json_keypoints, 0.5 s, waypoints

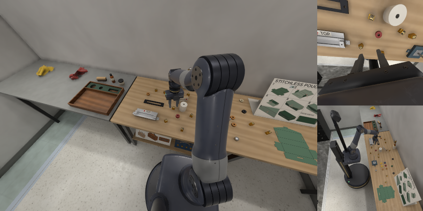R 467 177 156, -18 -9 -98, 41 -91 0, 40. Base. Camera 13 173 745, 58 14 -80, 24 -97 0
{"arm": {"points": [489.0, 187.3, 273.4, 454.7, 204.3, 155.9, 478.8, 149.8, 156.1]}, "base": [0.0, 0.0, 0.000]}

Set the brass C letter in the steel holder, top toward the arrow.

{"arm": {"points": [489.9, 197.1, 268.6, 455.3, 214.6, 151.2, 479.6, 160.2, 151.1]}, "base": [0.0, -0.1, 0.000]}
